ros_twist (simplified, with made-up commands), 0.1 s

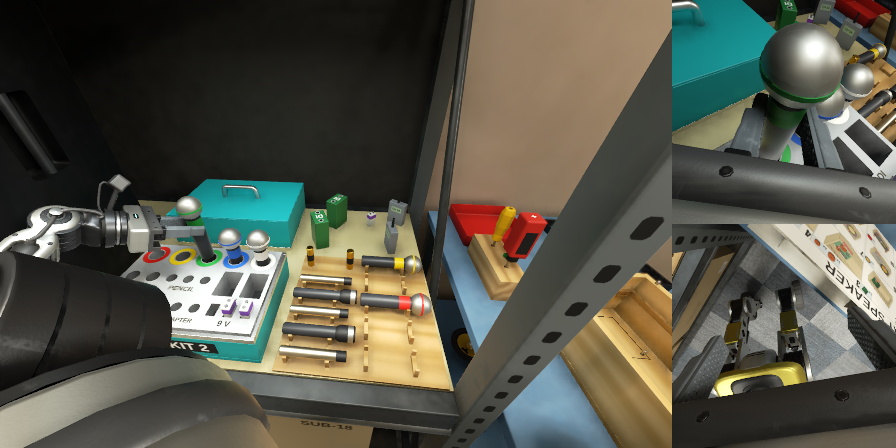R 281 -152 1167, 0 0 -100, 0 -100 0, 110. L 227 605 1008, 91 -11 -41, -12 -99 -1, 30. Base. Head 43 35. Camera 104 60 1344, 59 56 -58, 68 -73 0

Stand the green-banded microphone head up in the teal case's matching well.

right_twist: {linear: {x: 0.000, y: 0.000, z: 0.000}, angular: {x: 0.00, y: 0.00, z: 0.00}}
right_gripper: {position: 0.110}
left_twist: {linear: {x: 0.003, y: 0.005, z: -0.035}, angular: {x: -0.06, y: 0.01, z: 0.00}}
left_gripper: {position: 0.000}
cmd_vel: {linear: {x: 0.000, y: 0.000}, angular: {z: 0.00}}
head: {pan: 0.00, tilt: 0.00}
